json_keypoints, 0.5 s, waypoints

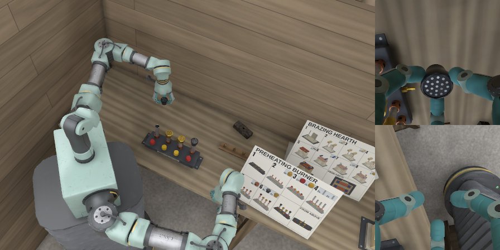R 515 -219 990, -1 0 -100, -100 1 1, 36, tips 0 -26 146, 23 13 146, -23 13 147. L 447 379 1041, 9 2 -100, 37 93 5, 32, tips 0 23 147, 22 -12 146, -21 -12 146. Base. Camera 97 -568 2232, 28 51 -81, 93 -35 10
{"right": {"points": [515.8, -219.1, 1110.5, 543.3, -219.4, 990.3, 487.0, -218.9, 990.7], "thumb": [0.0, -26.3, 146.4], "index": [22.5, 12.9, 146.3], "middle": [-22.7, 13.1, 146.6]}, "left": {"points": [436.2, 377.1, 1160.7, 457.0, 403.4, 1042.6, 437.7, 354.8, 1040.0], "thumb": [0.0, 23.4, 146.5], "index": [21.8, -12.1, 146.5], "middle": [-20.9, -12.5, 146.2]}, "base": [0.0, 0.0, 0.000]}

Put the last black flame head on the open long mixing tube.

{"right": {"points": [516.0, -219.7, 1110.3, 543.5, -219.8, 990.2, 487.0, -219.3, 990.5], "thumb": [0.0, -25.9, 146.3], "index": [22.4, 12.7, 146.3], "middle": [-22.4, 13.0, 146.5]}, "left": {"points": [374.3, 271.1, 1164.1, 396.2, 285.5, 1045.5, 375.5, 254.4, 1043.8], "thumb": [0.0, 12.9, 142.4], "index": [7.5, -2.6, 139.5], "middle": [-8.9, -4.5, 140.2]}, "base": [0.0, 0.1, -0.001]}
